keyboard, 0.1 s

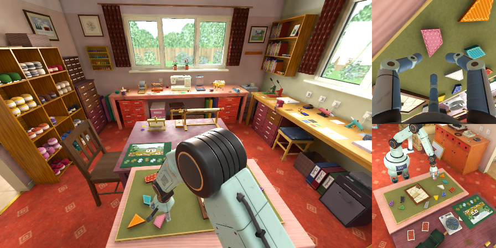R -112 716 383, -11 98 15, -46 -18 87, 54, tips 0 -35 147, 30 17 147, -30 17 147. Base. Head -6 30. Camera 794, 0 50 87, 100 0 0

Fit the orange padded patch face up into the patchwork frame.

> a22 f1 s4 k1 e1 l1
